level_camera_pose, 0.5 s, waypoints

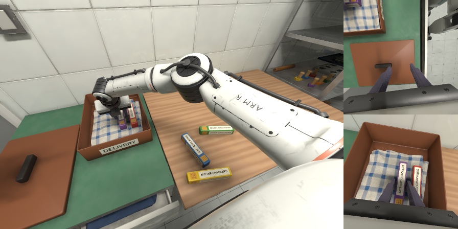R -263 460 470, -17 88 44, 93 -1 37, 41. L -463 316 111, 0 100 0, 43 0 -90, 66. Base. Head -25 44. Camera 498, 0 69 72, 100 0 0
R434615367483588544593499537041 L384579278500600500543500410066 B500500500 E500500

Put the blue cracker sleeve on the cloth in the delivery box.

R434611367483588544593500537041
